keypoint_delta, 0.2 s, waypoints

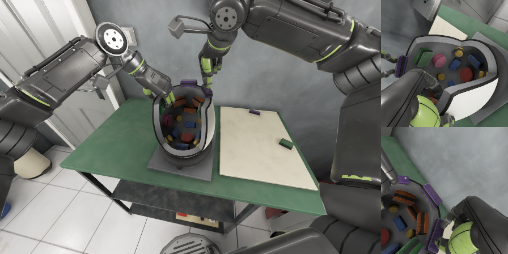R 56 185 419, 8 100 3, -17 -2 98, 7, tips 15 32 124, 16 63 125, 7 45 72, -10 40 64, -21 39 58. L -110 257 405, -8 91 41, -96 -19 22, 26, tips 12 -22 124, 17 -64 124, 6 -64 124, -10 -43 56, -22 -42 51. Base. Camera 500, 0 68 73, 100 0 0

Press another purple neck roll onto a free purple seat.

R501499500502501496500500505t500496501i500502500m500500501r500501501l500500501 L500501501514502496486497503t510446471i502525489m498524488r500501500l501501501 B500500500
